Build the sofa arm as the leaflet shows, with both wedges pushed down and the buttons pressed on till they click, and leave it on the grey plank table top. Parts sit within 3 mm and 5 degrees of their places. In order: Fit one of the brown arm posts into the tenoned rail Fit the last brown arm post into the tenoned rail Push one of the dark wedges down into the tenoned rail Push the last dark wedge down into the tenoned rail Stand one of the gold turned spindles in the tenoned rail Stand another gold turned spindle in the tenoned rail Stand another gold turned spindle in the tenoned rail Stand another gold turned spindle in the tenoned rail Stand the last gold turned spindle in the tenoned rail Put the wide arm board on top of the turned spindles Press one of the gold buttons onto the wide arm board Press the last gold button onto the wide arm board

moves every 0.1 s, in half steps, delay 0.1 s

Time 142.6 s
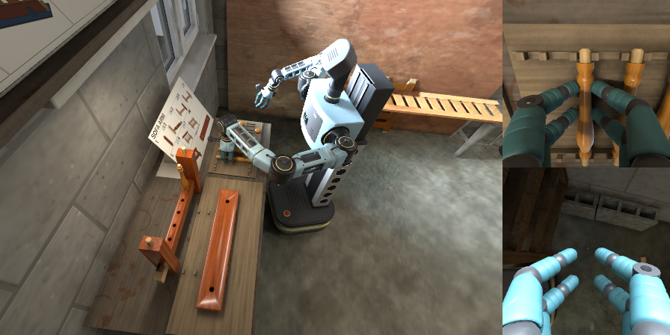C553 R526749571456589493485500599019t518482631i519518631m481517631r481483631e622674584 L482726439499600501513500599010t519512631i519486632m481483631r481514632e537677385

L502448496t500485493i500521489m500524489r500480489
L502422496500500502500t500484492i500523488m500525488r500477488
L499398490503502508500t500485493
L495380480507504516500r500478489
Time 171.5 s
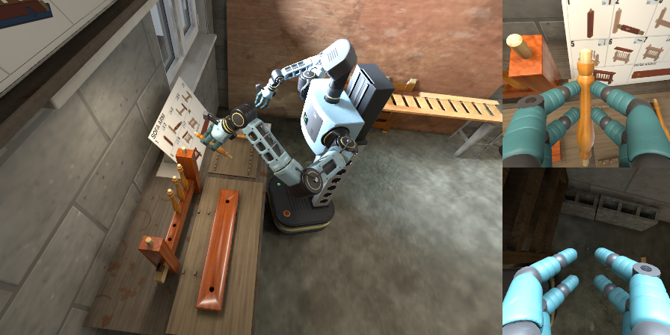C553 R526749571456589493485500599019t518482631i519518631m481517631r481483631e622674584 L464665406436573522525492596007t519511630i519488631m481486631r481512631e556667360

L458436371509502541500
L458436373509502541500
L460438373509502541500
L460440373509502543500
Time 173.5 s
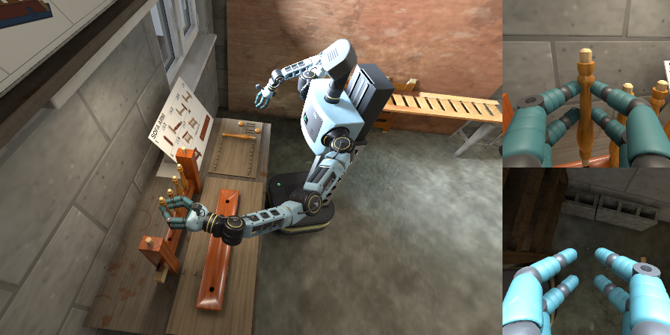C553 R526749571456590493485500599019t518482631i519518631m481517631r481483631e622674584 L441672340405500532532500595007t519511630i519488631m481486631r481512631e559690358

hold
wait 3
L502498502
L502498504
hold
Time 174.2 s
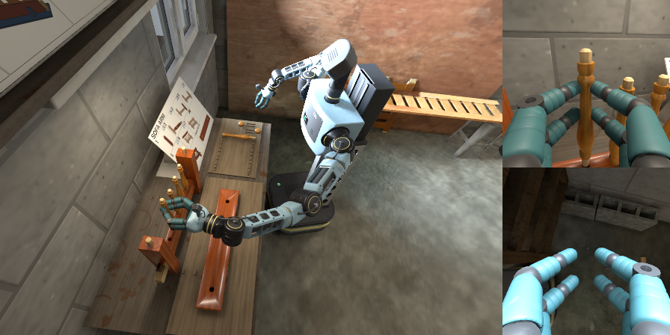C553 R526749571456589493485500599019t518482631i519518631m481517631r481483631e622674584 L441672341405500532532500595007t519511630i519488631m481486631r481512631e559690358

hold
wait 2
L502502502
L502506502
L502510500
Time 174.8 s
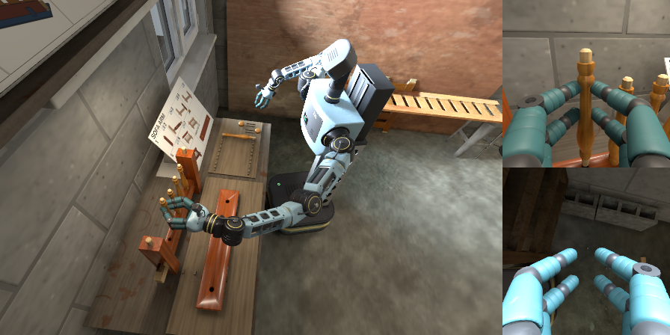C553 R526749571456589493485500599019t518482631i519518631m481517631r481483631e622674584 L441673341405500532532500595007t519511630i519488631m481486631r481512631e559690358

L502512500
L502514500
L502514502
L502514502
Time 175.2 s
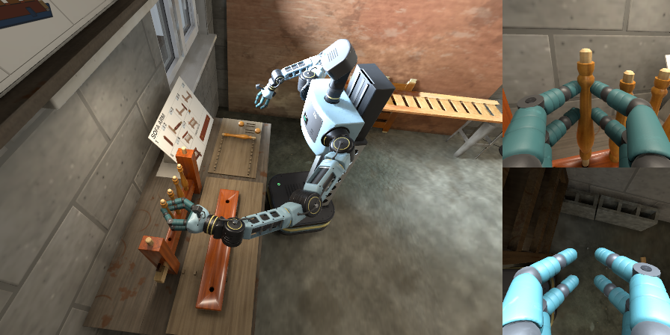C553 R526749571456589493485500599019t518482631i519518631m481517631r481483631e622674584 L441675341405500532532500595007t519511630i519488631m481486631r481512631e559691358

L504514502
L504514500
L502514500
L502514500
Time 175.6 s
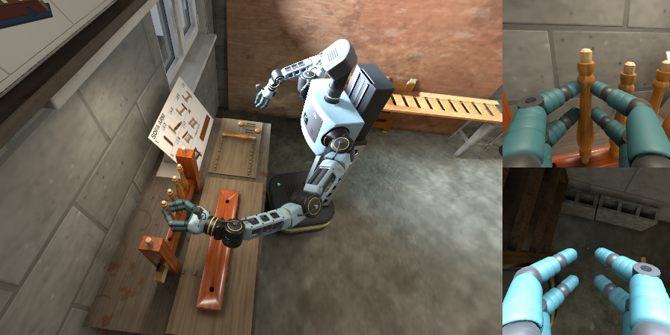C553 R526749571456589493485500599019t518482631i519518631m481517631r481483631e622674584 L441678341405500532532500595007t518511630i519488631m481486631r481512631e559693359

L502512500
L502512500
L502512500
L502510502
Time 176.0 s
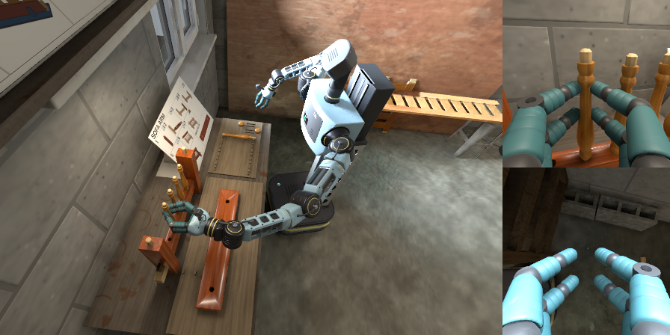C553 R526749571456589493485500599019t518482631i519518631m481517631r481483631e622674584 L441680341405500532532500595007t518511630i519488631m481486631r481512631e559694359

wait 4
Lt500494498i500512495m500512495r500488495
Lt500499500i500499500m500501500r500501500
Lt500502500i500498500m500498500r500502500
Lt500504500i500496500m500496500r500504500
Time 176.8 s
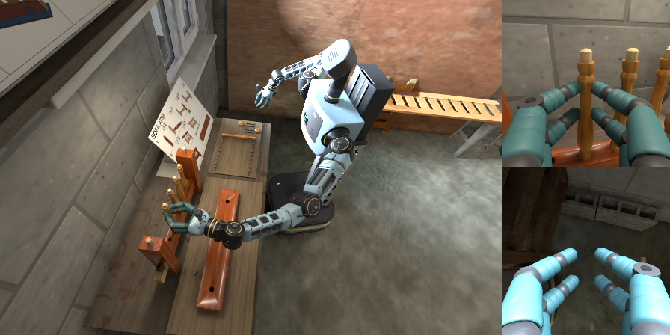C553 R526749571456589493485500599019t518482631i519518631m481517631r481483631e622674584 L441681341405500532532500595009t518512631i519486631m481485631r481514631e560694359

Lt500507500i500495500m500495500r500505500
Lt500507500i500495500m500495500r500505500
Lt500504500i500497500m500498500r500503500
hold
